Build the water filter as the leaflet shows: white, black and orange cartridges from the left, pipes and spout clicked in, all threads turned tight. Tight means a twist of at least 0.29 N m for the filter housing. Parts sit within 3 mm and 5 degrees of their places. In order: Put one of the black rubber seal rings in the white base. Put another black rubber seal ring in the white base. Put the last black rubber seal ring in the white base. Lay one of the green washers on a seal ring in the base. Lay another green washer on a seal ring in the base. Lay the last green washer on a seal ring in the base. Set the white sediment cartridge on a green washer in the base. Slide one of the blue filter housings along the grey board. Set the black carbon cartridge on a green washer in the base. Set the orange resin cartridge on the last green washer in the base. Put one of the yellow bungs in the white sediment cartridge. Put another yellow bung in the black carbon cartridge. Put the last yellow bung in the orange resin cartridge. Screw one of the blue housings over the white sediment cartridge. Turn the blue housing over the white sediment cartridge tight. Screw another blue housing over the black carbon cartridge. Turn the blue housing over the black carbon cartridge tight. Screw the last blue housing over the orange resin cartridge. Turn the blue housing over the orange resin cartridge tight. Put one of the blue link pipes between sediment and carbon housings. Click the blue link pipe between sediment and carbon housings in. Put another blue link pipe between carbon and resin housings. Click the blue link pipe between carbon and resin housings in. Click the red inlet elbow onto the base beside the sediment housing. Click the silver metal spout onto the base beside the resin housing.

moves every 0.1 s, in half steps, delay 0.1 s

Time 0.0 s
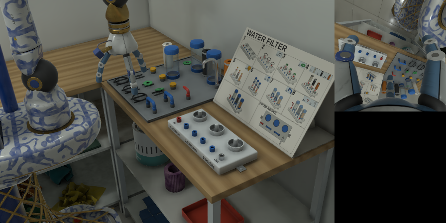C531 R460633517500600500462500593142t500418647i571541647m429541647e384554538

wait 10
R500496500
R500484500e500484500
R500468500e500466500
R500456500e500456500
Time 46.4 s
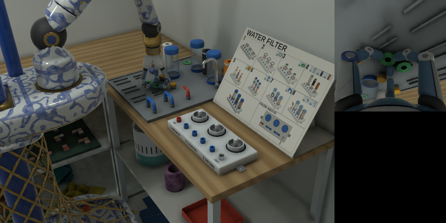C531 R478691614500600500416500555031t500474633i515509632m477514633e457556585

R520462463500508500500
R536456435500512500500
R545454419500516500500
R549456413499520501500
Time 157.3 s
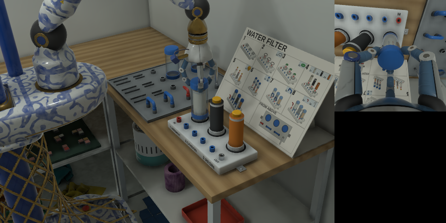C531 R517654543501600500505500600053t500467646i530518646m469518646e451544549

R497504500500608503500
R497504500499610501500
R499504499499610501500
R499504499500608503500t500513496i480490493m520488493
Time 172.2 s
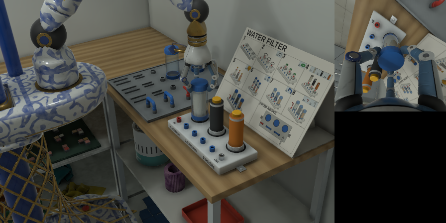C531 R516656544501600500590500543053t500468646i530516646m469520646e452545556

R500502497500608500500
R500502497500608500500i482492494m514488495
R500502497499610501500
R500502497499610501500
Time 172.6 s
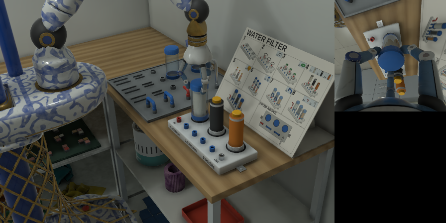C531 R516656544501600500594500465053t500468646i531516646m469519646e453546563

R500502494499610501500
R500502494500608500500
R500502494500608500500
R497502494499610501500
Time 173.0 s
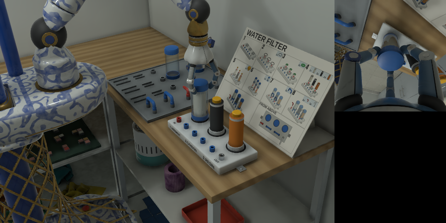C531 R517656544501600500539500408053t500467647i531515646m469518646e454548569

R497502494499610501500i481494494m513490496
R497502494499608501500
R497502494500608500500
R497502494500610500500
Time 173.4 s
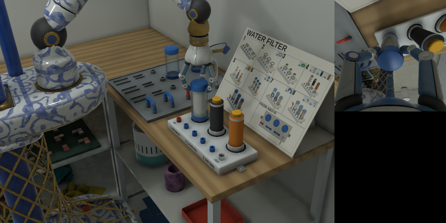C531 R517656544500600500460500408053t500466647i530516646m468517646e456551576

R495502494499610501500
R495502494499602501500i484493494m515492495
R496502496499564501500
hold
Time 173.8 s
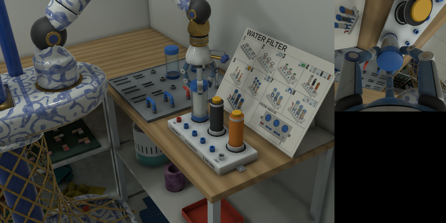C531 R517656544500600500408500461053t500466647i529516646m467516646e457555582

hold
Ri486492495m517493495
Rt500511497i489494497m513494497
R496502498500496500500t500504499i496498499m504498499
R496502498500494500500t500499500i500501500m499500500
R496502498500492500500t500499500i501501500m499501500
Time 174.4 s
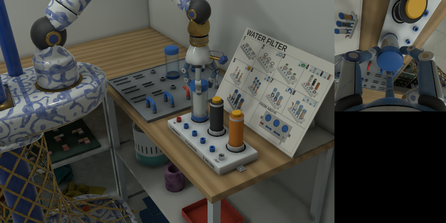C531 R517656544501600500406500465054t500466647i529516646m466517646e457555583

R496502498499484501500t500499500i502501500m499502500
R497502500499448501500t500499500i502501500m499502500e500496492
R499502501501412501500t500495499i505503500m496504500
R499500501501396501500t500495499i505503500m497503500
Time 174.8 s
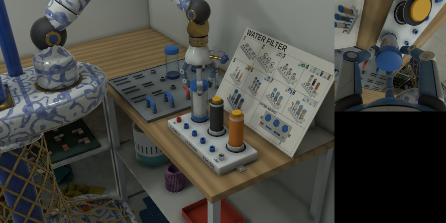C531 R517656543500600500415500448059t500462647i531517646m465518646e457555582

R500498500500392500500t500495499i504503500m499502500
R499498501500392500500t500499500m502501500
R499500501500392500500m502500500
R499500501503392500500
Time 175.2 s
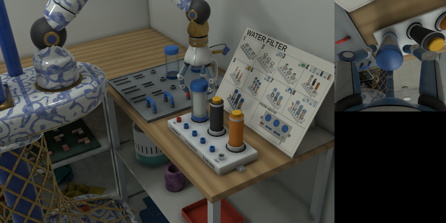C531 R517656544500600499477499403068t500457646i535520646m463521646e456551576

R500498500503392500500
R500498500500394500500
R500498500500394500500
R499500501500392500500
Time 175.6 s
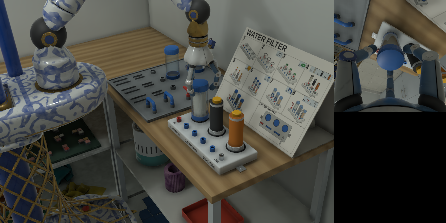C531 R516656544500600500554500416067t500458646i535521646m464521646e455548568

R499500499500392500500
R499498499501394501500
R499498499501394501500
R500500500501392499500
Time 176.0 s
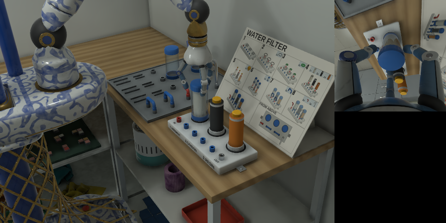C531 R516656544500600499598500481067t500458646i535521646m464521646e453546562

R500500500501392499500
R499498499500394500500
R500498497500394500500e497500479
R500500500500392500500
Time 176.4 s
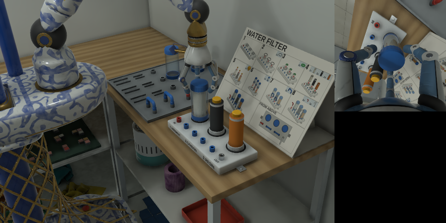C531 R516656543500600500582500557067t500458646i535521646m464521646e452545555

R500500500500392500500
R501500499500394500500
R501500499500394500500
R500500500500392500500
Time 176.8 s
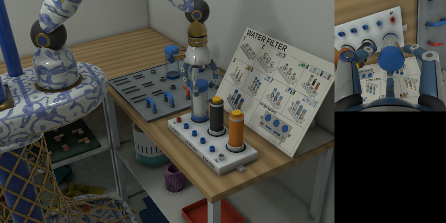C531 R516656543500600500516500599067t500458646i535521646m464521646e452545550

R500498500501400499500
R501498499501438499500
R500500500500478500500
hold
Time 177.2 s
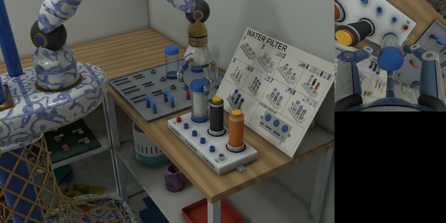C531 R516656543500600500451500587067t500458646i535521646m464521646e451546544

R500500500
Rt500503500i498499500m502499500
Rt500505500i496498500m504498500
Rm504498500
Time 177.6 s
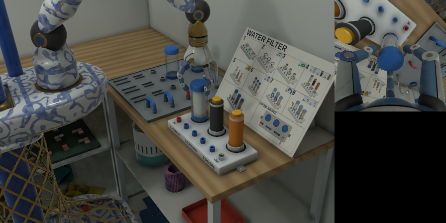C531 R516656543500600500450500586066t500459646i535520646m464521646e451546544

Rt500505500i496498500m504498500
Rt500505500i496498500m500501500
Rt500505500i496498500m499500500
Rt500505500i496497500
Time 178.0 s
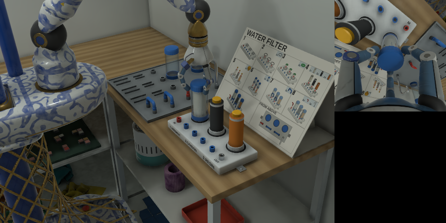C531 R517656543500600500450500586057t500465647i531518646m466520647e452546544

Rt500502499i497498499m505497499
Rt500506498i492495497m512494497
Rt500510497i488492496m517491496
R500500500500506500500t500510497i488492496m515492496
R500498500500544500500
R499500499500586500500i487494496
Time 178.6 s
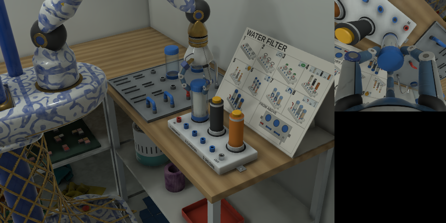C531 R517656543500600500451500587054t500467646i529517646m468519646e452546544

R497500500500606500500m513491496
R497500500500608500500
R500500500499610501500
R499500499500610503500
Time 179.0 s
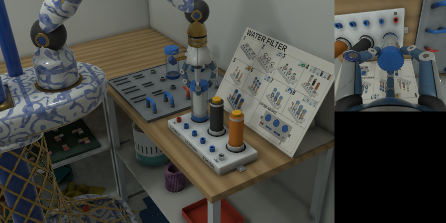C531 R516656543501600500520500598054t500467646i529517646m468520646e452545550

R499500499500608500500
R499500499500608500500
R499500499499608501500m512489496
R500500497499610501500
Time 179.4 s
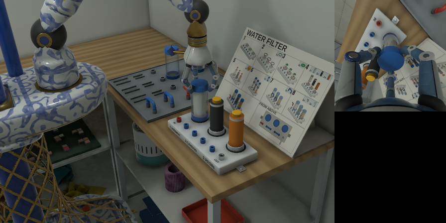C531 R516656544501600500585499553054t500468646i530517646m468520646e452545556

R500500497500610500500
R500500497500608500500i485495495m511489496
R499502496499608501500
R499502496499610501500
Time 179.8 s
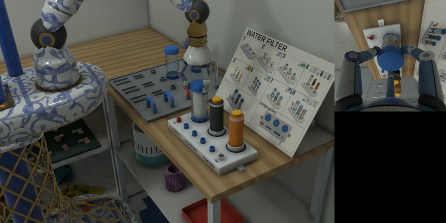C531 R516657544500600500597500475054t500467646i531517646m469520646e453546562

R499500496499610501500
R499500496500608500500
R497502494500608500500
R497502494499610501500e508516539
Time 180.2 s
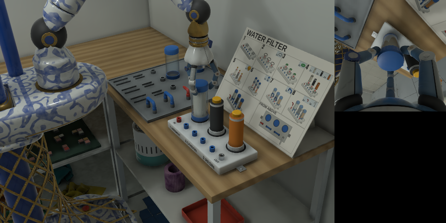C531 R517657544500600500548500412054t500466646i530516646m469519646e455548569

R497500494499610501500i484497496m510491497
R496502496499608501500
R496502496499608501500
R496502496499610501500
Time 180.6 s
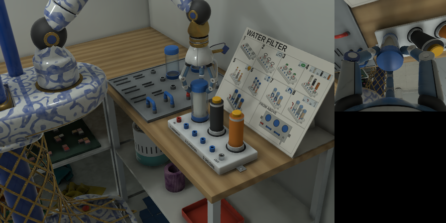C531 R517657544500600500469500405054t500465646i529516646m468517646e456552576

R496502496499610501500
R496502496499602501500i485500496m509489497
R496502496500566500500t500512497i484503497m508487497
R499500499499526499500m505484497
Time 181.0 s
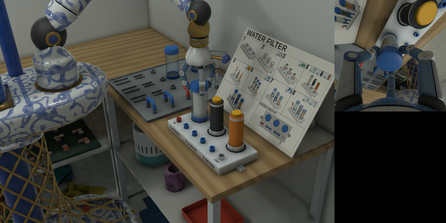C531 R517657544500600500411500454053t500465647i529514646m471522646e458555582

Ri486503497m504481497
hold
hold
hold
R499502499
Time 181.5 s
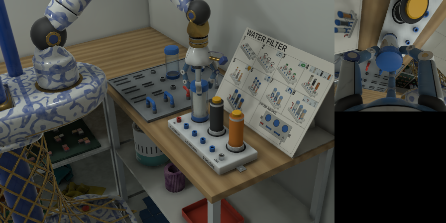C531 R517657543501600500407500463053t500464647i529514646m471523646e458556583

R497502497
Ri486503496
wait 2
Rt500507499i494500499m504494499
R497500500t500501500i500500501m501500500
Rt500499500i501501500m499500500
Rt500499500i501501500m498500500
Rt500499499i501502499m497500500
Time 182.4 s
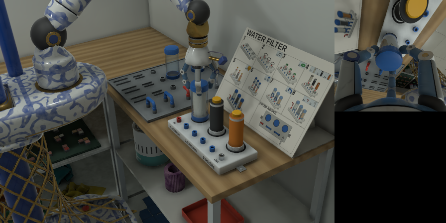C531 R517657543501600500407501463056t500462647i530514646m471524646e457556583

Rt500498500i502502500m497501500
Rt500494499i507505500m493502500
Rt500493499i507505500m494500500
Rt500496499i506505500m495499500
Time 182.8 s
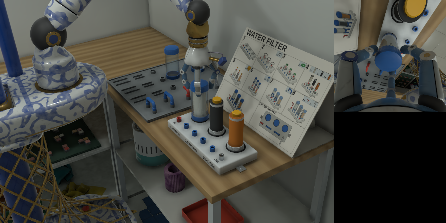C531 R517657543501600500407500464062t500459647i532517646m468524646e457556583

R500496500m497498500
R501476499t500501500
R500452500500498500500i501501501
R498436507500482500500
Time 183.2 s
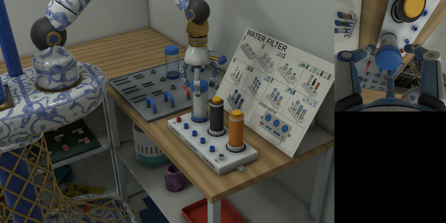C531 R517655543501600500407500465072t500455646i538521646m463523646e457555583

R496432520501462501500m499500500
R492452542500446503500
R487480563499438501500
R482498578500436500500
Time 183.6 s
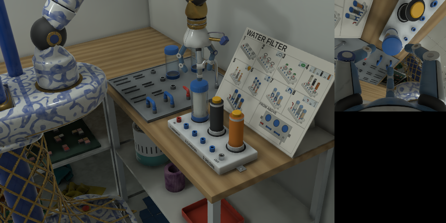C531 R516642548500600500418500443073t500455646i538522647m462522646e450548583

R480504585501436501500
R479506591501436501500
R478506592500436500500e469488522
R478506592500436500500
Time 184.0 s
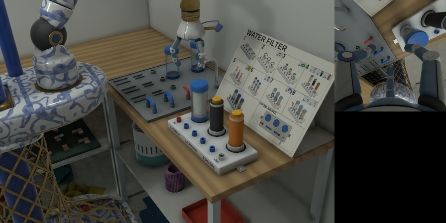C531 R512643566500600500454500411073t500455646i538522647m462522646e442544586

R479506591501436501500
R480506588501436501500
R478506589501436501500
R478508592501436501500
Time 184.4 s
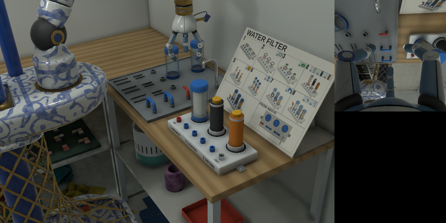C531 R507644585500600499501499400073t500455646i538522647m462522646e437542590

R479508591500436500500
R478506589501438499500
R478506589501436501500
R479508591501436501500
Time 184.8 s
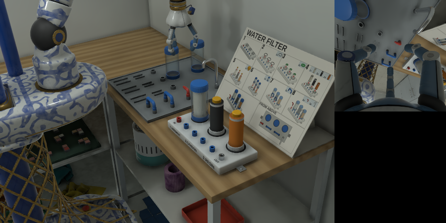C531 R502646605501600499547499412073t500455646i538522647m462522646e434542593

R479508591501436501500
R478506589503436500500
R478506587503438500500
R482510573501444501500
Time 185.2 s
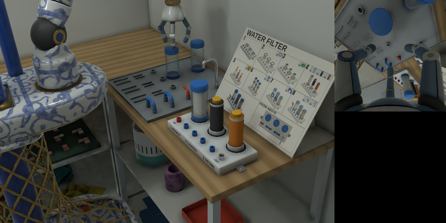C531 R498647624500600499583500444073t500455646i538522647m462522646e433545598

R487510555500454500500
R492514536501472499500
R496516522
R498514510
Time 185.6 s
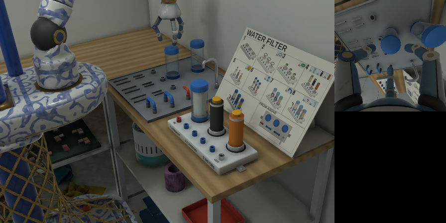C531 R495650637500600499597499475073t500455646i538522647m462522646e434548602

hold
hold
hold
hold
hold
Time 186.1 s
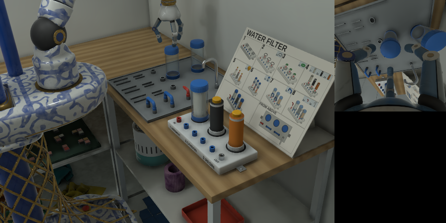C531 R495651638500600500597500475073t500455646i538522647m462522646e435549603

hold
R500498500
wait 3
R500516500
R501534501
R501542501
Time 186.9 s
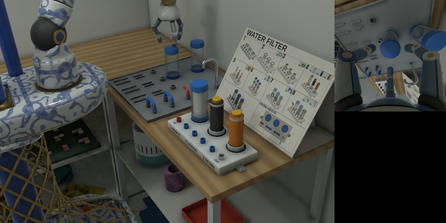C531 R495653638500600500597500475073t500455646i538522647m462522646e435549603

R500540500
R500530500
R500522500
R500512500
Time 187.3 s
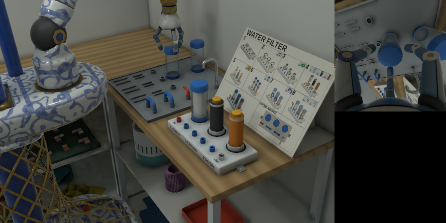C531 R495661639500600500597500475073t500455646i538522647m462522646e437552605

hold
hold
hold
Rt500505501i496497500m504498501
hold
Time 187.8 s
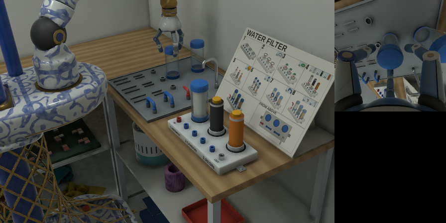C531 R495662639500600500597499475073t500456646i538522647m462522646e438553606

Rt500505500i495497500m504497500
Rt500506500i495498500m505497500
Rt500506500i495498500m505497500
Rt500505500i495497500m505497500
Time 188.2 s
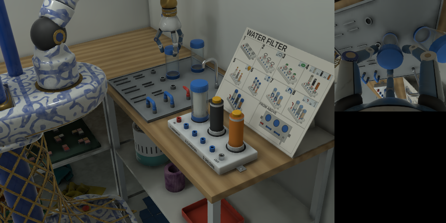C531 R495662639501600500597499475060t500463647i533519647m467519647e438553606

Rt500501500i495497500m505497500
Rt500504499i496497499m505497499
Rt500511497i488494496m512493496
Rt500517495i482490493m519490493
R500486497500498500500t500518494i480489492m520489492
R502460493500492500500
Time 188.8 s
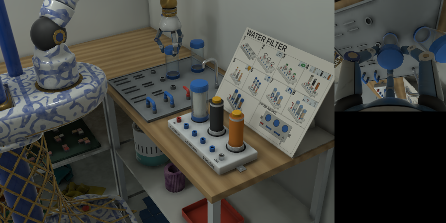C531 R495662639501600500597499475054t500466647i530517647m469518647e438553606

R507444478500482500500t500516495m520488492
R515444451500468500500
R522450429500454500500t500515495
R523452418499444501500
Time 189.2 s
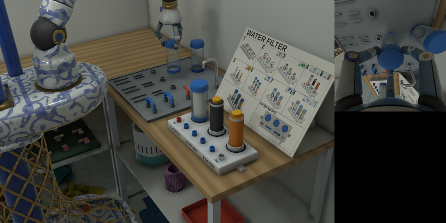C531 R497653633501600500599499489053t500466646i530518647m470518647e436548600

R525450414499440501500
R528448411499442501500
R526450409500444500500
R526450409500444500500
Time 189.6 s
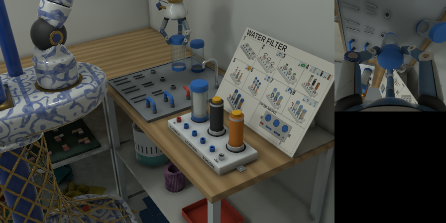C531 R502642615501600500595499531053t500466646i530517647m470518647e437541586

R526450409499444501500
R528452408497444500500e496488463
R529454407497442500500
R526456407499442501500
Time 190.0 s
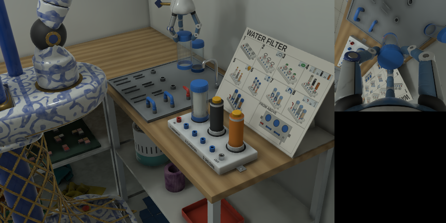C531 R508632595501600500574499567053t500466646i530517647m470518647e436537576

R529462404500444500500
R529468404500444500500
R529470401500442500500
R528476400497442500500
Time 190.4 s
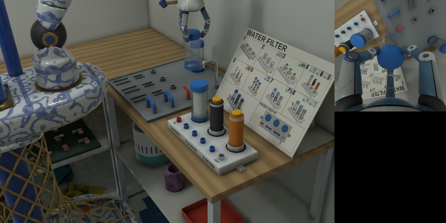C531 R514623575500600500540499592053t500466646i530517647m470518647e437536567

R528480400497444500500
R528480400500444500500
R530480398500444500500
R530482398499442499500
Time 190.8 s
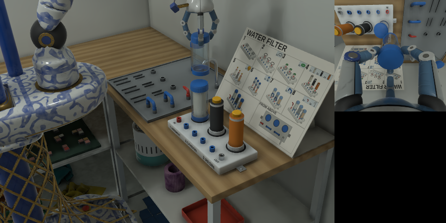C531 R520618553500600500498500600053t500466646i530517647m470518647e441537559

R529486404499440499500
R525490411499440499500
R521504422499446499500
R518524433500456500500
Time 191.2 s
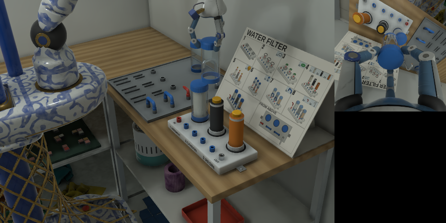C531 R526615532500600500455500590053t500466646i530517647m470518647e448542550

R515534454500470500500
R508532476499484499500
R500522494
R499510501499498499500
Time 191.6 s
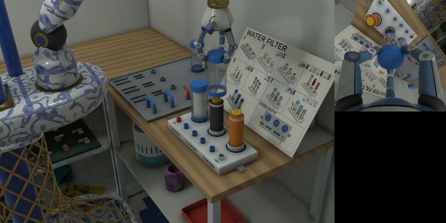C531 R529621522500600500435500576053t500466646i530517647m470518647e452546544

R500502500
hold
hold
hold
R500514500503500500500
